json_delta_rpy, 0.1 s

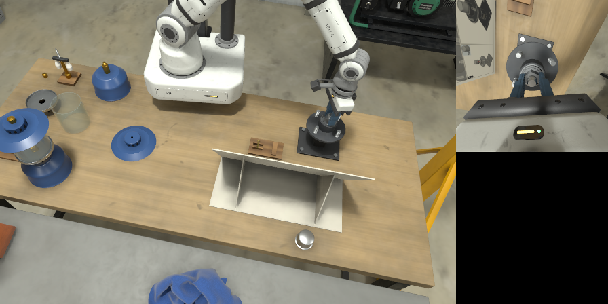R 257 513 150, 0 0 -100, -99 -17 0, 28. Base. Camera 988 190 989, -56 0 -83, -6 100 4

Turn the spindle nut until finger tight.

{"arm": {"rotation": {"roll": 0.0, "pitch": 0.0, "yaw": -11.4}, "grip": 0.00}}
